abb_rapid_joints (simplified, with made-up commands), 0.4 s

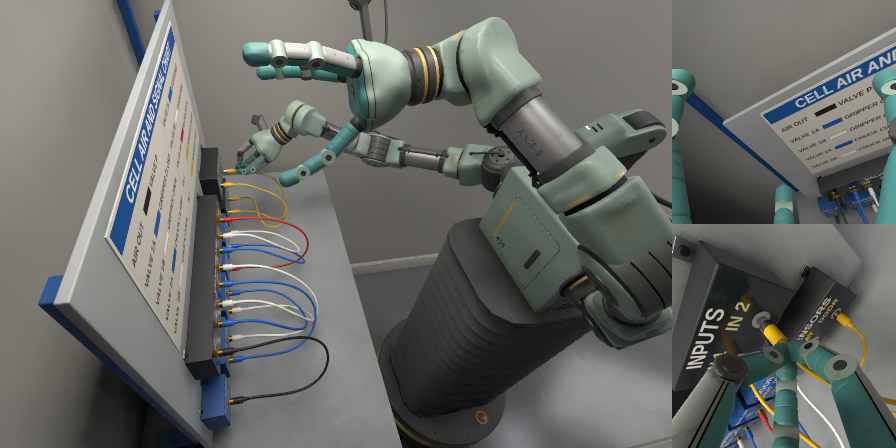R joints 65 43 -28 72 72 -87 -147, 733 -445 1072, 76 0 -64, -64 0 -76, 0, tips 0 -1 146, 5 6 148, -5 6 149. L joints 139 11 -95 67 -138 81 -51, 654 40 1536, 98 0 -17, 0 -100 0, 142, tips 0 82 147, 71 -41 147, -71 -41 147. Torso joints 360. Base. Camera 675 392 1732, -20 -64 -74, -97 21 8
T_ROB_R: MoveAbsJ [65.3,42.9,-28.3,72.4,72.4,-86.9,-147.2], v10, fine, tool0;
T_ROB_R: g_MoveTo 0.0;
T_ROB_R: Set_thumb [0.0,-0.7,145.8];
T_ROB_R: Set_index [5.3,6.2,148.5];
T_ROB_R: Set_middle [-5.2,5.8,148.6];
T_ROB_L: MoveAbsJ [139.2,10.7,-95.5,66.8,-138.5,81.5,-51.0], v10, fine, tool0;
T_ROB_L: g_MoveTo 142.1;
T_ROB_L: Set_thumb [0.0,82.0,146.6];
T_ROB_L: Set_index [71.1,-41.0,146.5];
T_ROB_L: Set_middle [-71.1,-41.0,146.5];
Set_torso [360.2];
Set_base [0.0,0.0,0.0];

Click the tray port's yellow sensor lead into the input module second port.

T_ROB_R: MoveAbsJ [66.2,41.9,-28.5,70.3,71.7,-86.1,-148.4], v30, fine, tool0;
T_ROB_R: g_MoveTo 65.8;
T_ROB_R: Set_thumb [0.0,33.9,115.0];
T_ROB_R: Set_index [-38.2,-22.5,94.5];
T_ROB_R: Set_middle [38.7,-22.3,93.7];
T_ROB_L: MoveAbsJ [139.0,10.6,-95.5,66.5,-138.4,81.3,-51.1], v10, fine, tool0;
